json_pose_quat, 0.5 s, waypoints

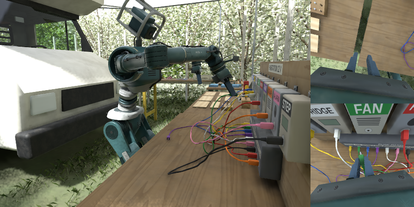R 558 -149 232, 49 14 -86, 26 -96 -1, 14. L 337 373 232, 20 -1 -98, -1 -100 0, 28. Base. Camera 550 -1180 368, -33 93 -18, 94 34 -2
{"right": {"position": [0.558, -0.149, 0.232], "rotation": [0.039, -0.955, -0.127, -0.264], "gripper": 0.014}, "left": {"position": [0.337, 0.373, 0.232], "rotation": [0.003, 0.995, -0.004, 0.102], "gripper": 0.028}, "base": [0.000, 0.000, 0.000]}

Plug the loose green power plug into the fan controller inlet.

{"right": {"position": [0.607, -0.149, 0.218], "rotation": [0.002, -0.964, 0.008, -0.267], "gripper": 0.000}, "left": {"position": [0.337, 0.373, 0.231]}}
